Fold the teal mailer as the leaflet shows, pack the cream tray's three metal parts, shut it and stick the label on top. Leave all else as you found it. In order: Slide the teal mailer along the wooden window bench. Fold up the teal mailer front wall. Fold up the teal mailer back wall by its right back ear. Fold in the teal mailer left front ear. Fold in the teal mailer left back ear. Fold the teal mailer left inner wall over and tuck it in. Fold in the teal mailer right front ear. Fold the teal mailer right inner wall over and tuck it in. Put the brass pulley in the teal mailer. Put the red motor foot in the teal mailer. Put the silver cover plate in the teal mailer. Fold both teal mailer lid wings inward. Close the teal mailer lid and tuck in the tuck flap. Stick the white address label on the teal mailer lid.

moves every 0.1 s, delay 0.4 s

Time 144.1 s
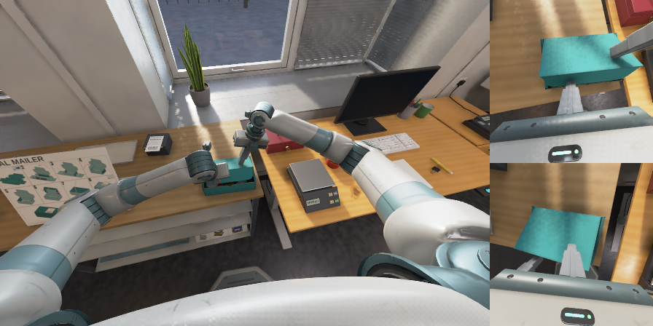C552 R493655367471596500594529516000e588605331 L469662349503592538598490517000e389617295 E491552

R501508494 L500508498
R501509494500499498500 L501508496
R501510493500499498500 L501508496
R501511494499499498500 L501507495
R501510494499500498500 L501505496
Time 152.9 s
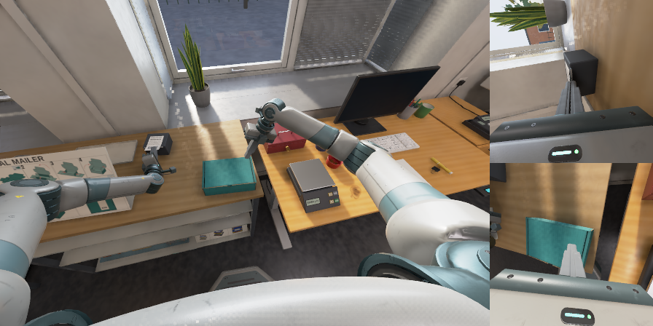C552 R500659380463593495592537513000e591604331 L377671405465519592506598482001e368598293 E491552

L510462480e482476493
L519465473500500501500
L529473465499499501500
L539480460499499502500
L545486456499498502500e503505501
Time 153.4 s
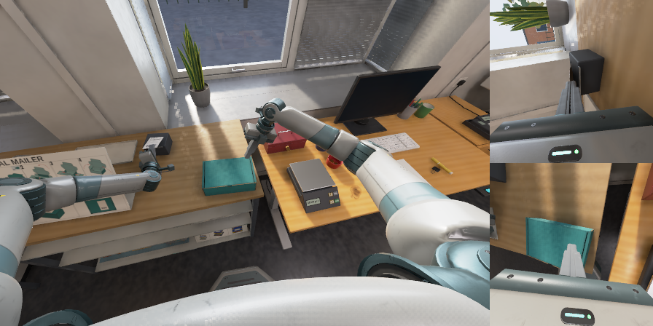C552 R500658380463593495592537513000e591604330 L379662402465521591508598481000e362590289 E491552

L548491454499498502500e509510505
L550493453499498502500e513513508
L551494454499498502500e517517510
L552494455498498502500e520519512
L554494457498498502500e526522515
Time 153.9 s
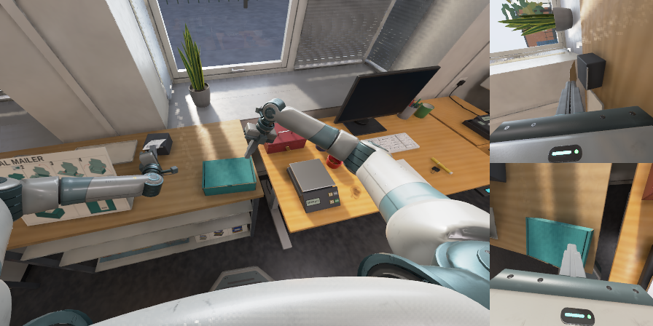C552 R500659380463593495592537513000e591604330 L394652386463522590506598479000e359589288 E491552

L556494461497498501500e531523518
L559495466497498501500e538525522
L562497471496499501500e543525524
L564498478495499500500e549523527
L566499484493500500500
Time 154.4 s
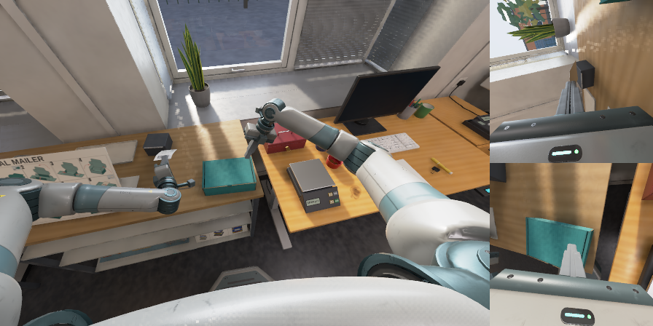C552 R500659380463593495592537513000e591604330 L412651370461524589505597476000e367596292 E491552

L568499491493500499500e554530517
L569499495492500499500e553548499
L568501498492500499500e555559486
L567501500491500499500e559558482
L566501504491500499500e564548486
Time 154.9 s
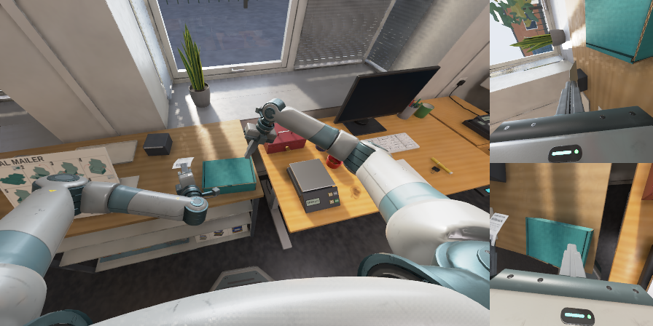C552 R500659380463593495592537513000e591604330 L437650360460530587505595469000e386606302 E491552

L565502507491500499500e566536492
L560502508492500499500e562524497
L552502507493501499500e554514501
L535501504
L518500501498501499500
